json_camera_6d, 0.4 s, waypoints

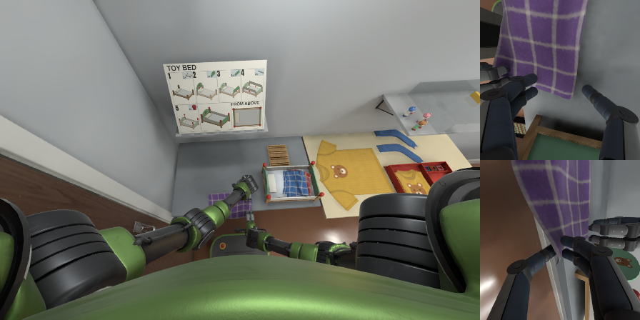R 50 322 1018, -7 -44 89, 0 -90 -44, 1, tips 0 -9 145, 12 9 146, -12 9 146. L 41 203 1051, 1 62 79, -6 -78 62, 69, tips 0 43 145, 12 -42 147, -12 -42 147. Base. Camera 1063, 0 -47 -88
{"right": {"position": [0.050, 0.322, 1.018], "rotation": [-0.997, 0.031, -0.067, 0.002, -0.896, -0.445], "gripper": 0.001, "thumb": [0.000, -0.009, 0.145], "index": [0.012, 0.009, 0.146], "middle": [-0.012, 0.009, 0.146]}, "left": {"position": [0.041, 0.203, 1.051], "rotation": [-0.998, 0.052, -0.028, -0.059, -0.784, 0.618], "gripper": 0.069, "thumb": [0.000, 0.043, 0.145], "index": [0.012, -0.042, 0.147], "middle": [-0.012, -0.042, 0.147]}, "base": [0.000, 0.000, 0.000]}

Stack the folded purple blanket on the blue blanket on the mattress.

{"right": {"position": [0.050, 0.322, 1.018], "rotation": [-0.997, 0.032, -0.064, 0.000, -0.897, -0.441], "gripper": 0.000, "thumb": [0.000, -0.006, 0.145], "index": [0.012, 0.003, 0.146], "middle": [-0.012, 0.002, 0.147]}, "left": {"position": [0.047, 0.211, 1.065], "rotation": [-0.998, 0.048, -0.028, -0.055, -0.784, 0.618], "gripper": 0.068, "thumb": [0.000, 0.044, 0.145], "index": [0.012, -0.042, 0.147], "middle": [-0.012, -0.042, 0.147]}, "base": [0.000, 0.000, 0.000]}
